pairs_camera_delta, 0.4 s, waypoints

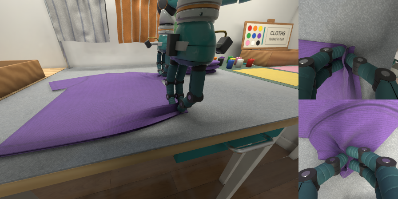R 64 -119 481, 0 88 47, -26 -45 86, 0, tips 0 -9 145, 12 5 147, -12 6 146. L 70 12 235, 0 88 48, 26 46 -85, 0, tips 0 4 146, 12 -13 147, -12 -14 147. Base. Head -15 28. Camera 919, 0 -88 -47

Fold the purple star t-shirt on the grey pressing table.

R: position x=+1 y=+0 z=+0 rotation rx=-0.2 ry=+0.1 rz=-0.2 thumb thumb_x=+0 thumb_y=+27 thumb_z=-17 index index_x=+0 index_y=-22 index_z=-12 middle middle_x=+0 middle_y=-22 middle_z=-11 | L: position x=+0 y=+1 z=+0 rotation rx=-0.1 ry=+0.0 rz=+0.1 grip=-1 thumb thumb_x=+0 thumb_y=-29 thumb_z=-19 index index_x=+0 index_y=+24 index_z=-12 middle middle_x=+0 middle_y=+23 middle_z=-11 | base forward=+0 left=+0 turn_left=+0.0
